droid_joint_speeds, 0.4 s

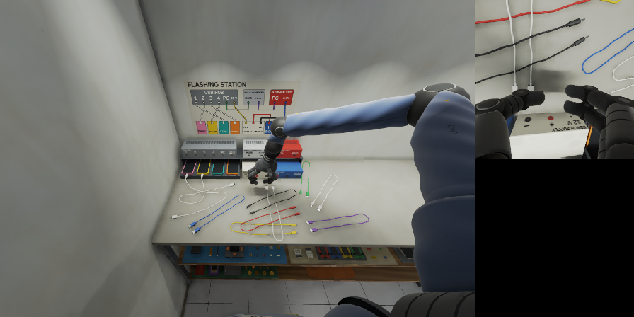R joints 99 47 -116 111 -60 0 71, 714 -233 84, 4 16 -99, 15 98 16, 32, tips 0 -28 159, 15 26 160, -15 27 160. Torso joints 762. Base. Camera 141 -20 767, 75 -11 -65, -15 -99 0

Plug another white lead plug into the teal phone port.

[-0.01, 0.17, -0.12, -0.04, -0.04, -0.03, -0.25, 0.79, 0.000, 0.000, 0.000, 0.000, 0.000, 0.000, 0.000, 0.000, 0.000, -0.003, 0.000, 0.000, 0.000]
